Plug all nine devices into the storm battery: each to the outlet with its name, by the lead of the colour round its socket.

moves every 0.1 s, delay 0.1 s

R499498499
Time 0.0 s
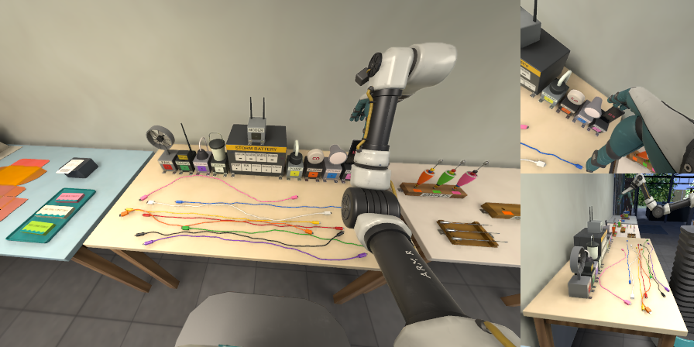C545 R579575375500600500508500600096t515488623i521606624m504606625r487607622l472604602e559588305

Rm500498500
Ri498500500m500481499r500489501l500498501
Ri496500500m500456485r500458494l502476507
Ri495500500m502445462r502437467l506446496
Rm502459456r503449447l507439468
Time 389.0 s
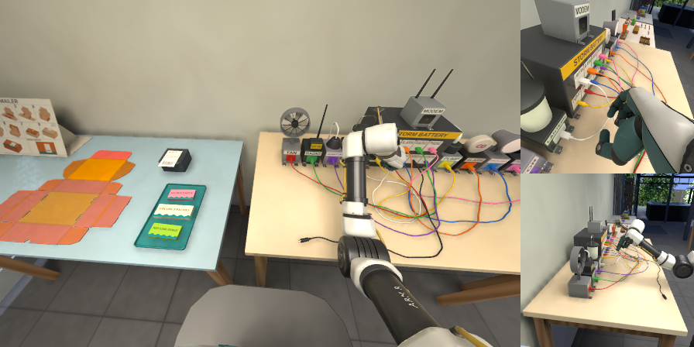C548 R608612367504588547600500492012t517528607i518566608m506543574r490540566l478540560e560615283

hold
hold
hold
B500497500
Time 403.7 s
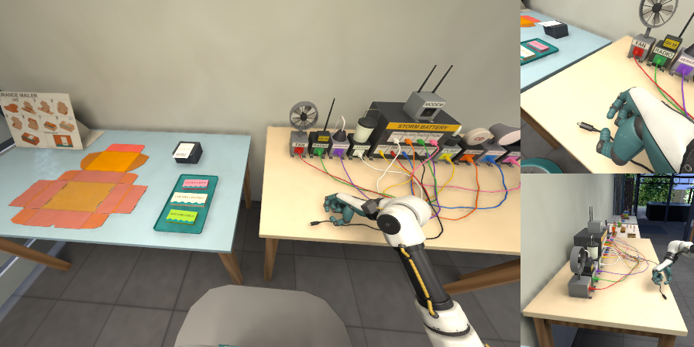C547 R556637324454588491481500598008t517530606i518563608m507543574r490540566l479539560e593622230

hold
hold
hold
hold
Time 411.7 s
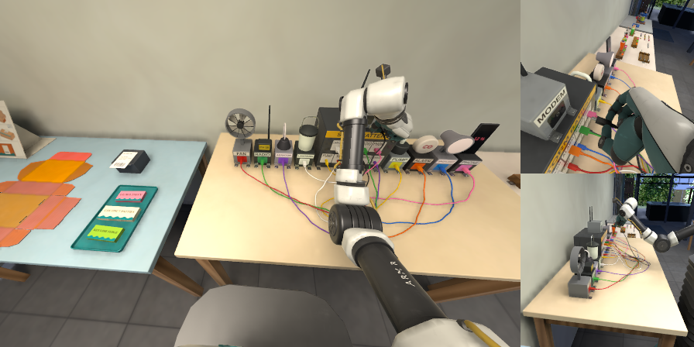C548 R599588373504588547600500492000t517535606i519557608m507545563r490543556l478541551e552600297

R503500500500500500500
hold
hold
hold
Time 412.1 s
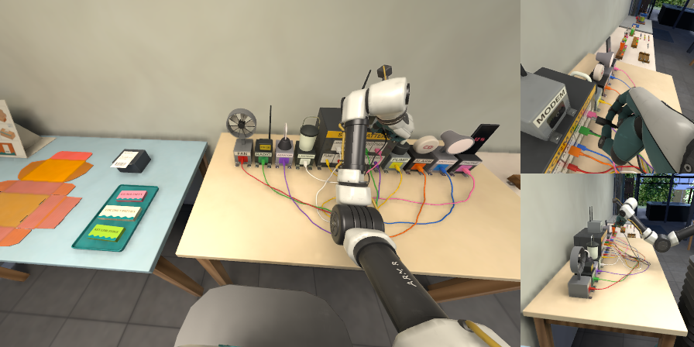C548 R600588373504588547600500492000t517535606i519557608m507545563r490543556l478541551e553600297

R498498499
R499498499
hold
hold
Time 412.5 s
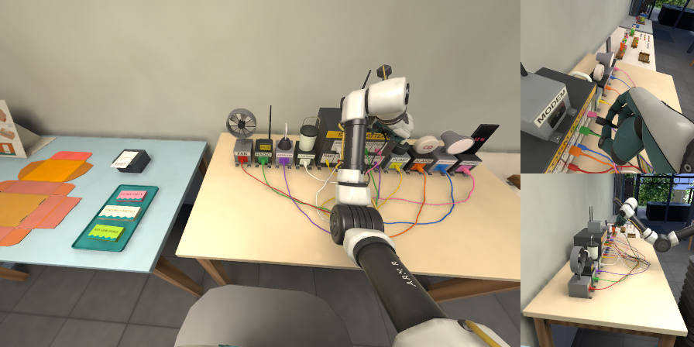C548 R600588373504588547600500492000t517535606i519557608m507545563r490543556l478541551e554600297

hold
hold
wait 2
R497502510498500500500
R495506522495501500500
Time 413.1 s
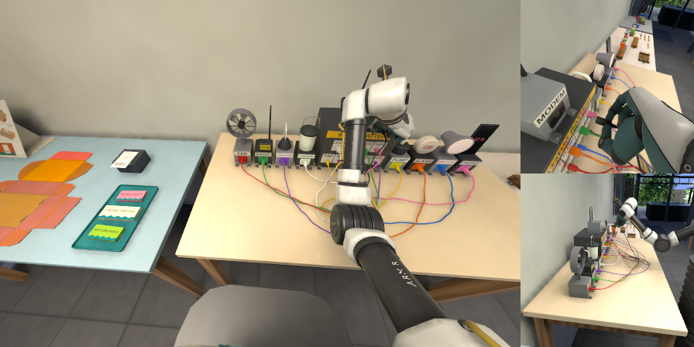C548 R600588373504588547600500492000t517535606i519557608m507545563r490543556l478541551e554600297

R494507530493501500500
R495505529494501500500
R497502523496501500500
R499500516
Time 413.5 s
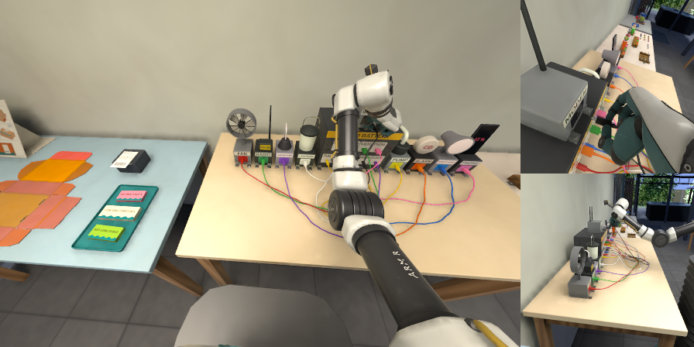C548 R599592384504592539600500491000t517535606i519557608m507545563r490543556l478541551e552592301

R499498508
R499498503
hold
hold
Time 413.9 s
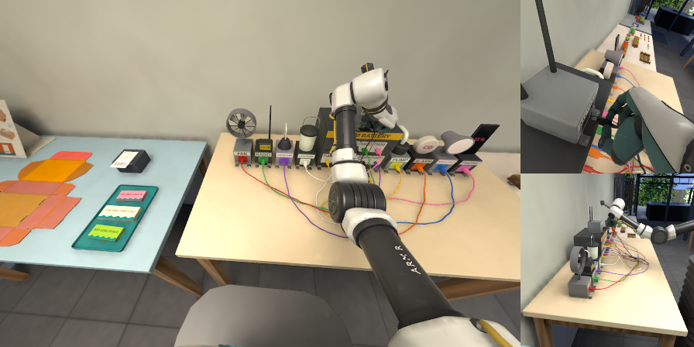C548 R599592387504592538600500490000t517535606i519557608m507545563r490543556l478541551e551587304

hold
hold
R499498498
R499497497
Rt502518489i504482487
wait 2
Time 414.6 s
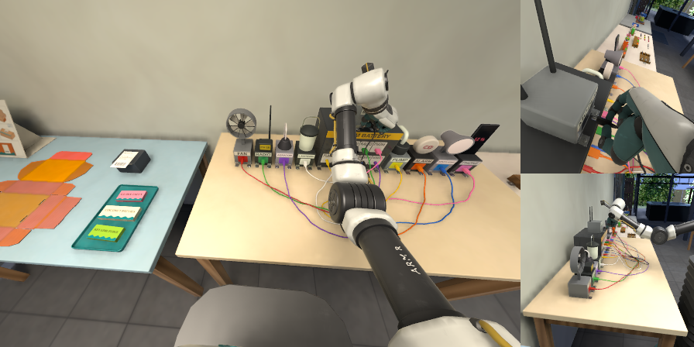C548 R599592387504592538600500490000t517535606i519557608m507545563r490543556l478541551e551587304

hold
hold
R499498501
R499499504499500501500
R499499505
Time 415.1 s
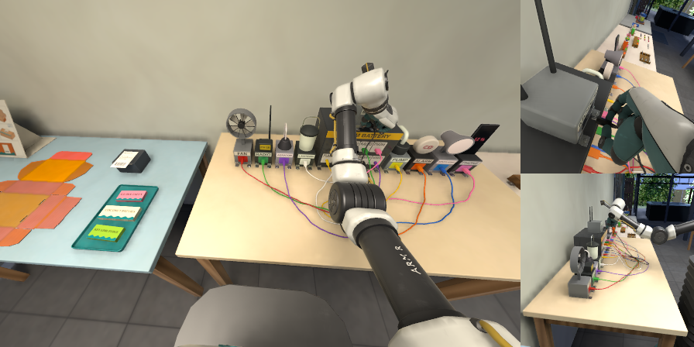C548 R599592387504592538600500490000t517535606i519557608m507545563r490543556l478541551e551587304

R499499504
R499498503
R499497502
R499497502
